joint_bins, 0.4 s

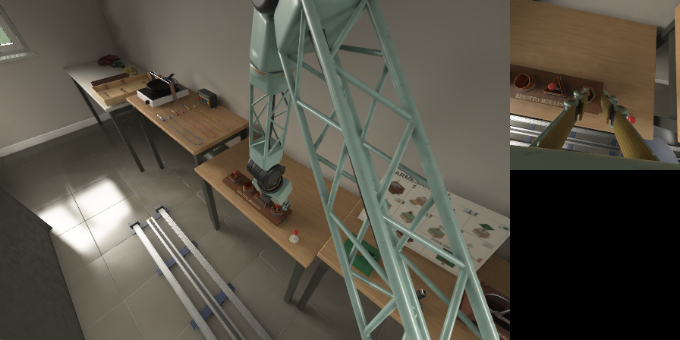R joints -33 47 129 -110 21 -10, 640 258 120, 35 -18 -92, -45 -89 0, 34. Torso joints 159. Base. Head 14 45. Camera 59 230 889, 69 18 -70, 25 -97 0

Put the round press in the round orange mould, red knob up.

131 125 162 72 144 194 72 128 128 128 128 128 128
